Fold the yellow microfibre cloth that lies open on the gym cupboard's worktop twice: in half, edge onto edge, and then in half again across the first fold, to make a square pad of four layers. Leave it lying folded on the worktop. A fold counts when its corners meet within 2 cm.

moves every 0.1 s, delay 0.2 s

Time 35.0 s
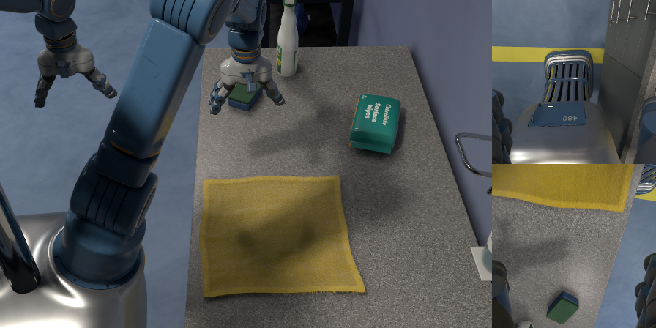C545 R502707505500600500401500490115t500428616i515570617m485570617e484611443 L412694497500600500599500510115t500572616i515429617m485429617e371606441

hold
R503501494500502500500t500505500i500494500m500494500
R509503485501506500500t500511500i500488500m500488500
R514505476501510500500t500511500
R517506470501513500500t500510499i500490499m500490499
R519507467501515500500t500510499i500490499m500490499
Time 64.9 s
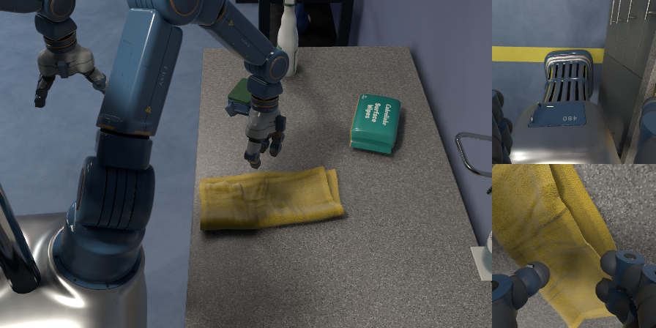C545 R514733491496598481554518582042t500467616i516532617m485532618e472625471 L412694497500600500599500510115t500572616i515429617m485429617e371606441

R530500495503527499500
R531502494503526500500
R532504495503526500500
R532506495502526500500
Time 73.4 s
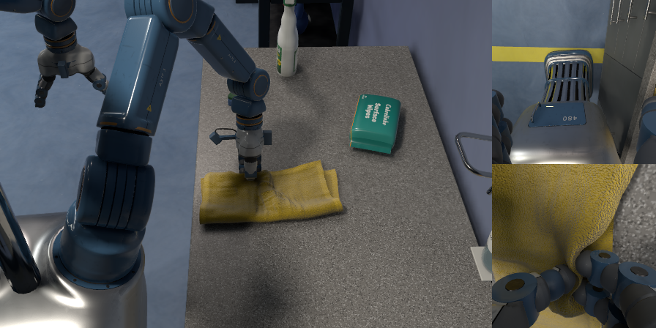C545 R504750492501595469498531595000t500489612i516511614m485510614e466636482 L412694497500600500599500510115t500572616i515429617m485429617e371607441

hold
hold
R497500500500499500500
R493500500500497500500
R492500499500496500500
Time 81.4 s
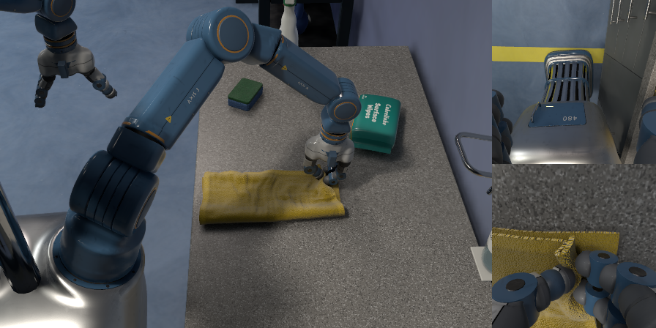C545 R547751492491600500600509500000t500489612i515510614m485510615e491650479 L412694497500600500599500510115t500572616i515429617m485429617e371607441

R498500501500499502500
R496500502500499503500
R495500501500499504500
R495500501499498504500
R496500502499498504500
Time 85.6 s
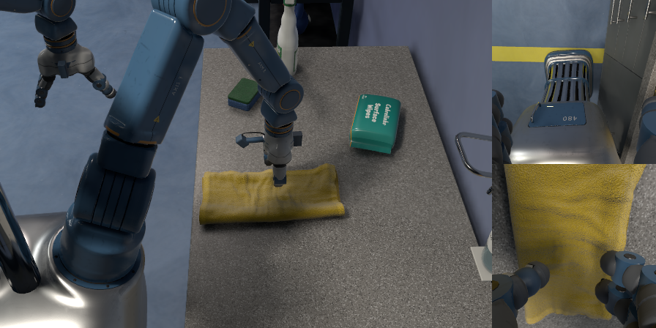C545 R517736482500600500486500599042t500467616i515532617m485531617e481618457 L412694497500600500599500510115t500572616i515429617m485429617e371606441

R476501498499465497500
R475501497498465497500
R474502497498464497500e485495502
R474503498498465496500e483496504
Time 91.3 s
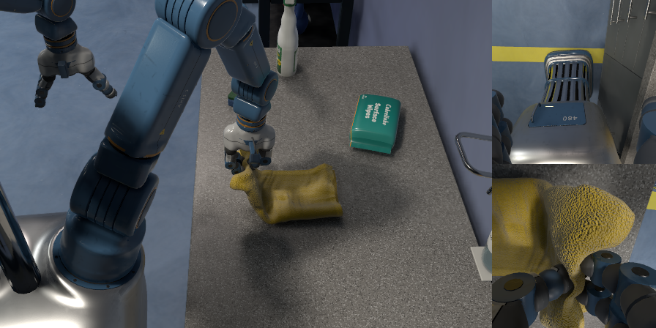C545 R502730480492600500401492493002t500488612i515513616m485511615e486612441 L412694497500600500599500510115t500572616i515429617m485429617e371607441

R508496500500501503500
R516492500500501507500
R522491501500500510500
R527492501499501512500
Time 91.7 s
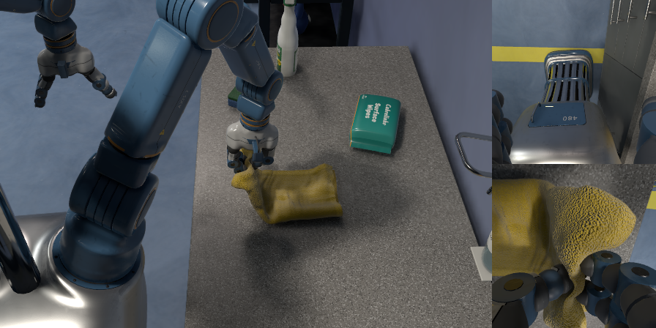C545 R504729480489599500401489494002t500488612i515513616m485511615e487612441 L412694497500600500599500510115t500572616i515429617m485429617e371607441

R533495501498501513500
R538500502499501515500
R540507502500501516500
R540514501499501515500
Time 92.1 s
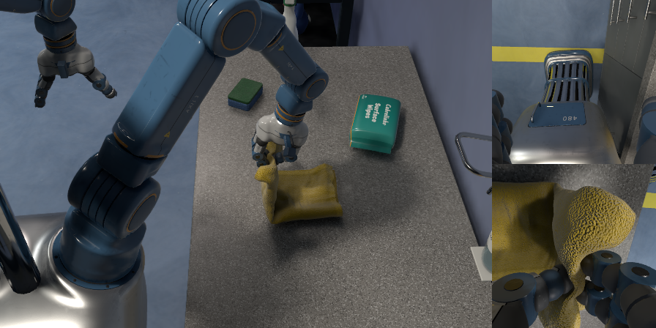C545 R520726481467594498406467495001t500489612i515513616m485511615e496620446 L412694497500600500599500510115t500572616i515429617m485429617e371607441

R536519501499501513500
R531523501499501511500
R525524501500500507500
R520523500500500503500e514534509
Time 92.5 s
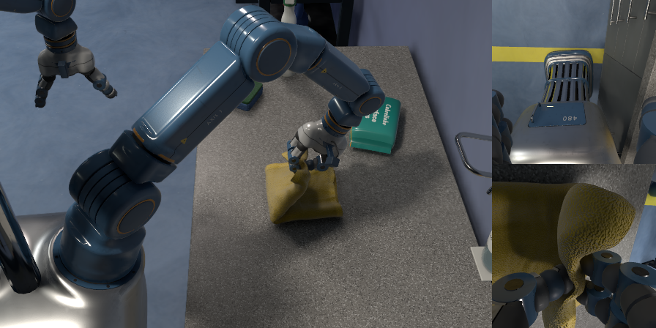C545 R534733481450586498414450497001t500489612i515513616m485511615e507635452 L413694497500600500599500510115t500572616i515429617m485429617e371607441

R514521500
R510519501
R507515501
R505511500
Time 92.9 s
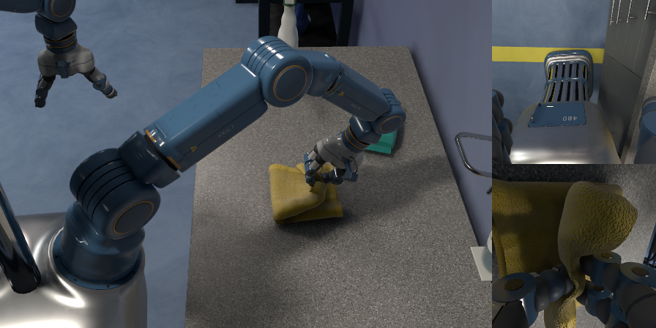C545 R542743482445584497416445497001t500489612i515513616m485511615e515651456 L412694497500600500599500510115t500572616i515429617m485429617e371606441

R503506499
hold
R500500500
hold
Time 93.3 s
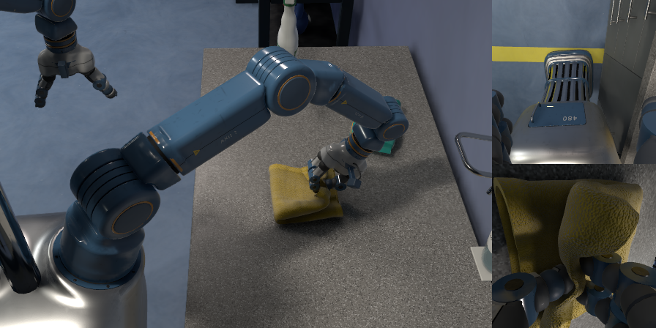C545 R544747482446584497416446497001t500489612i515513616m485511615e517657456 L412694497500600500599500510115t500572616i515429617m485429617e371606441

R500499500
R501496500500500501500
R503493500
R506495500500500502500
R507499500
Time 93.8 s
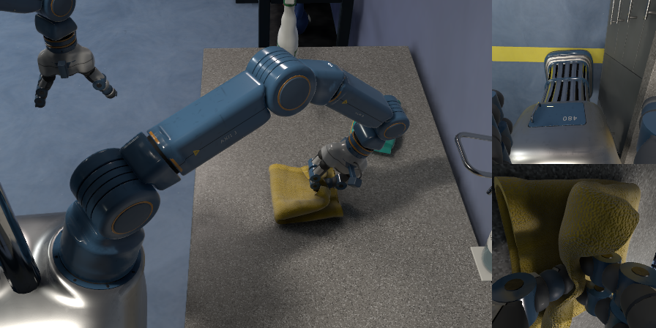C545 R545746482445583497417445497001t500489612i515513616m485511615e517657456 L412694497500600500599500510115t500572616i515429617m485429617e371606441

R506504500500500502500
R504506500
hold
R500501500
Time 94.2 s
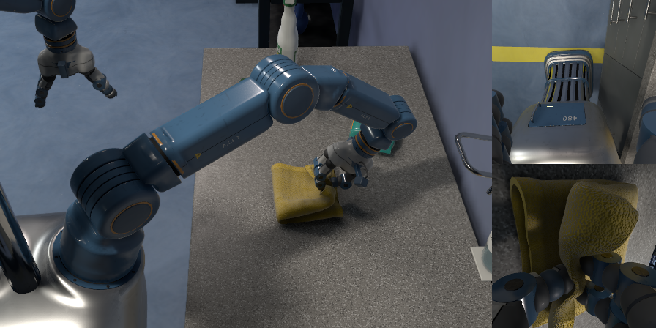C545 R547747482443582497418443497001t500489612i515513616m485511615e518661456 L413694497500600500599500510115t500572616i515429617m485429617e371606441

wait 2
Ri500496498
Rt500496502i500502500m500504501
R500499500t500482504i500515502m500516503
Rt500477504i500521502m500520503
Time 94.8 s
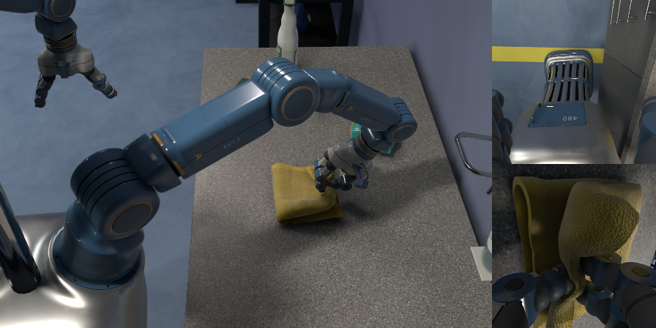C545 R548747482443582497418443497002t500489612i516514616m485512615e519662456 L412694497500600500599500510115t500572616i515429617m485429617e371606441

Rt500475502i499520501m500522501
Ri500516500m500517500
Rt500491500m500511500
Rt500496500i500505500
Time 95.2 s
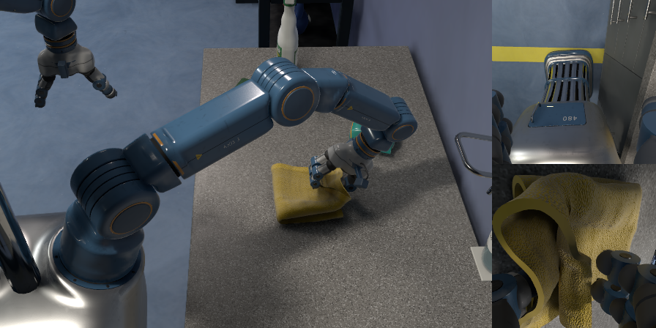C545 R548747482443582497418443497045t500465616i515532617m485532617e519662456 L412694497500600500599500510115t500572616i515429617m485429617e371606441

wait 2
Rt500498500
R501499499
R501498499
hold
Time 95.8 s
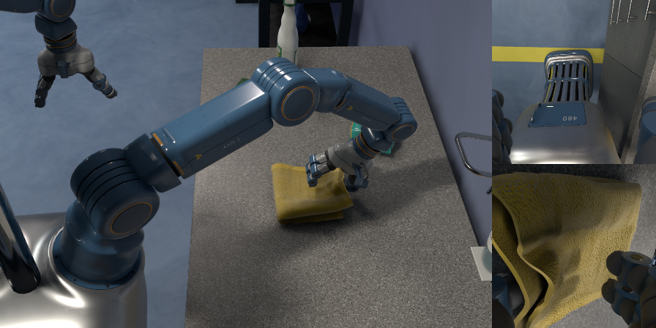C545 R548747482443582497418443497054t500461616i515537617m485537617e519662456 L412694497500600500599500510115t500572616i515429617m485429617e371606441

R500498500t500501500
R500497500t500501500
R502496500
R505495500
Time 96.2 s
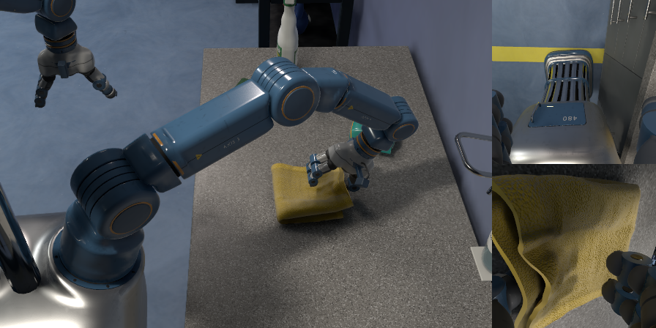C545 R548746482443582497418443497054t500461616i515537617m485537617e519662456 L412694497500600500599500510115t500572616i515429617m485429617e371606441

R509493501
R512489502
R514485502500500499500
R512482503500500494500
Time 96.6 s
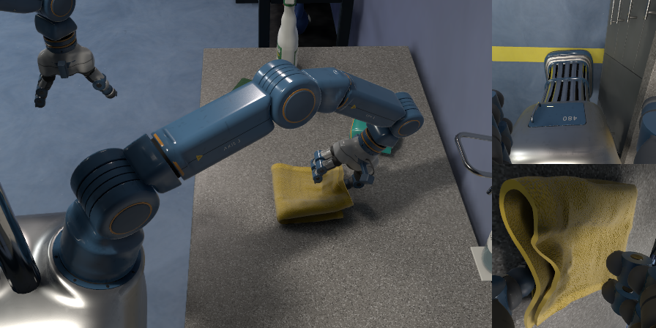C545 R552743483443582497418443497054t500461616i515537617m485537617e520664455 L412694497500600500599500510115t500572616i515429617m485429617e371606441

R508482504500500489500
R505482506501500486500
R503483507501500484500
R502483509501500483500
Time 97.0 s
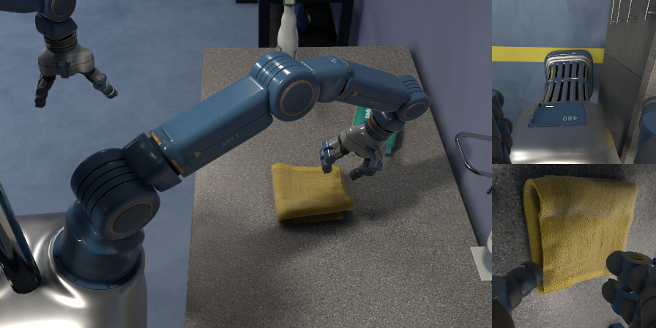C545 R555736484453588498412453497054t500461616i515537617m485537617e518659455 L413694497500600500599500510115t500572616i515429617m485429617e371606441

R501484510500500484500
R499486511500500485500
R499488511501500485500
R498489511501500487500
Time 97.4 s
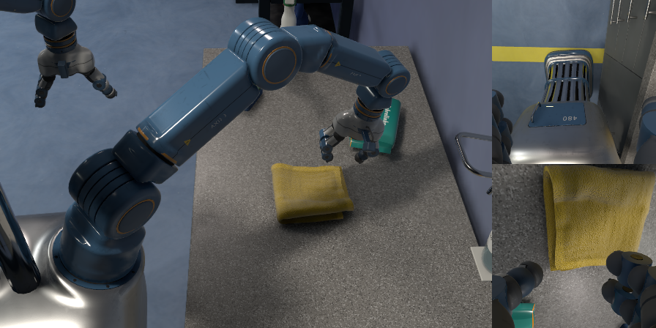C545 R556729489476597499403476497054t500461616i515537617m485537617e510643456 L412694497500600500599500510115t500572616i515429617m485429617e371606441

R498490510500500489500
R498492510500500491500
R498494510500500493500
R499496506500500496500
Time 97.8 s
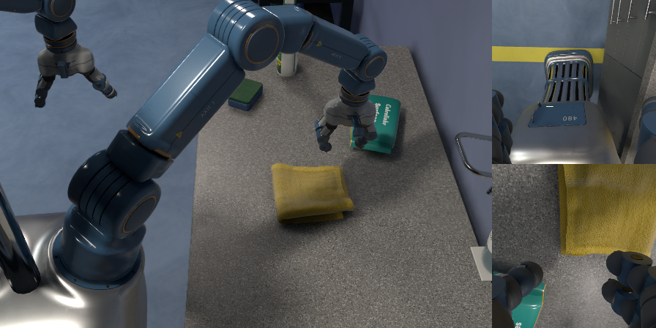C545 R555724494496600500400496497054t500461616i515537617m485537617e501632457 L412694497500600500599500510115t500572616i515429617m485429617e371606441

hold
hold
hold
hold
R499500494500506500500
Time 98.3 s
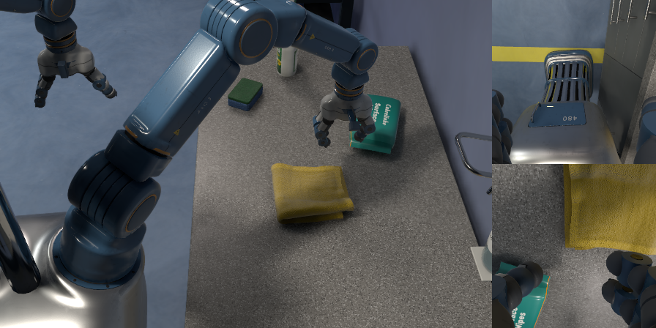C545 R555723496500600500400500497054t500461616i515537617m485537617e500631457 L413694497500600500599500510115t500572616i515429617m485429617e371606441

R497501489500512500500
R496502485500517500500e494493499
R496502484500522500500
R496502484500525500500
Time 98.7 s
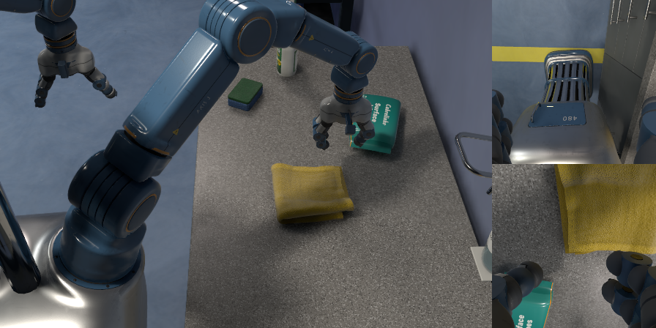C545 R554724492500600500400500509054t500461616i515537617m485537617e499630456 L412694497500600500599500510115t500572616i515429617m485429617e371606441

R497503483500526500500
R496503484500527500500
R497503485500527500500
R497503485500527500500
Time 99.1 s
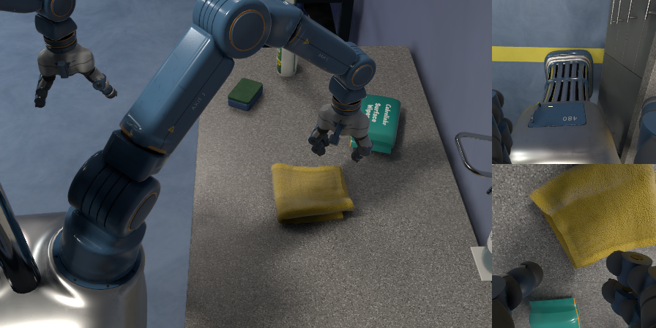C545 R552725484500600500414500551054t500461616i515537617m485537617e497626455 L413694497500600500599500510115t500572616i515429617m485429617e371606441

R496504485500527500500
R496505485500527500500
R497506485500527500500
R497506486500525500500
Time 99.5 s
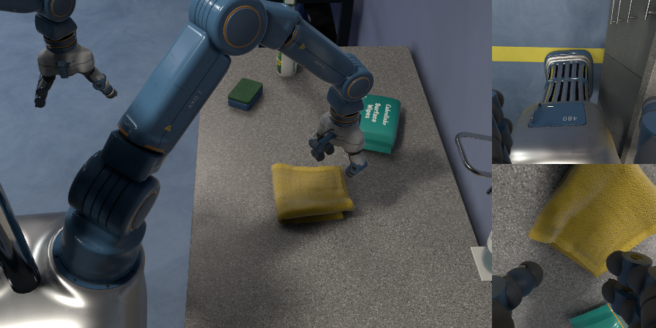C545 R551727478500600500439500579054t500461616i515537617m485537617e496625454 L412694497500600500599500510115t500572616i515429617m485429617e371606441

R497507486500523500500
R498508487500521500500e498502505
R498509489500517500500
R498509491500512500500
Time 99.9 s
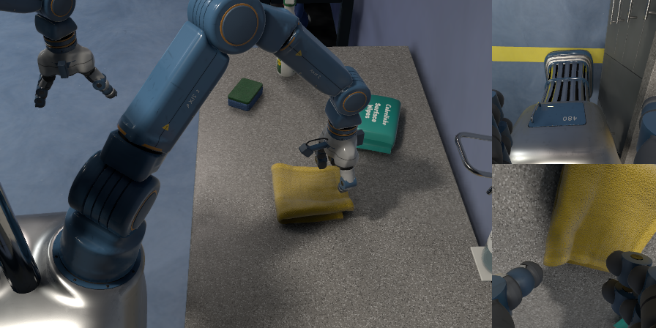C545 R550731471500600500476500597054t500461616i515537617m485537617e495624455 L412694496500600500599500510115t500572616i515429617m485429617e371606441

R498509491499508500500
R499506494500504500500
hold
hold
